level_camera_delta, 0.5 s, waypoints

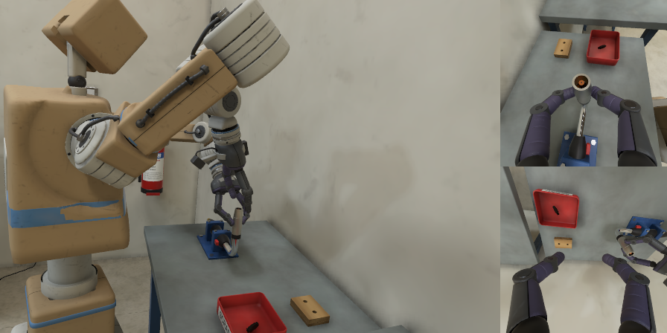R 2 251 767, 26 94 22, -46 -8 89, 59, tips 0 -38 146, 0 37 146. L 0 374 946, 38 70 -61, -85 1 -53, 18, tips 0 17 145, 0 -18 145. Base. Camera 537, 2 22 98, 99 -10 0

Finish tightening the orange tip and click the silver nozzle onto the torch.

R501500500499500500501t500500500i500500500 L500496500501499502485t500459471i500555454 B500500500
